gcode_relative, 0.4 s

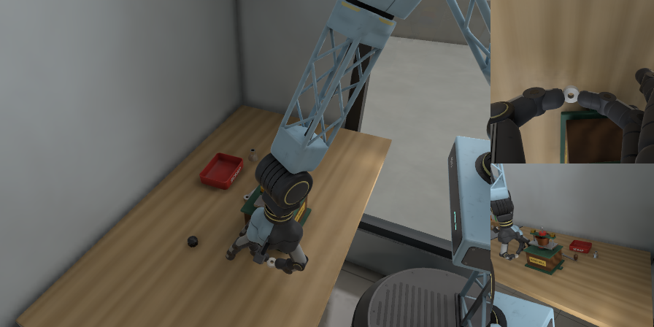R 537 282 45, 11 -2 -99, 99 -12 11, 16, tips 0 -22 158, 30 94 176, 0 17 161, -30 94 176. Camera 366 763 767, 32 -70 -63, -93 -37 -6

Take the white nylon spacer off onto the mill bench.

G91 G1 X-0.2 Y0.9 Z-27.6 A0.0 B-0.2 C0.0 S1.0
